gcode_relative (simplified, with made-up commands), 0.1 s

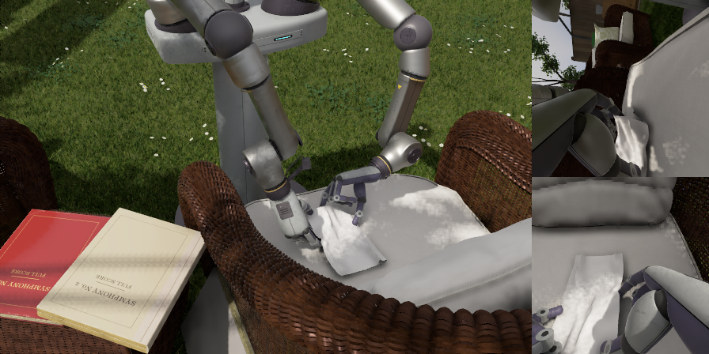R 500 7 419, -23 59 -78, 87 -22 -43, 44, tips 16 6 137, 27 96 138, 6 36 99, -11 31 88. L 478 97 415, 52 -54 -66, 51 82 -26, 45, tips 16 -5 137, 27 -98 139, 5 -36 96, -11 -30 85. Camera 1296 -434 1307, -73 29 -62, 37 93 -1

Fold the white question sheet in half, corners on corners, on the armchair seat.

T1 G91 G1 X-0.3 Y0.3 Z-0.4 A0.0 B0.0 C0.9 S44.4
T2 G91 G1 X0.0 Y0.0 Z0.0 A0.0 B0.0 C0.0 S45.6
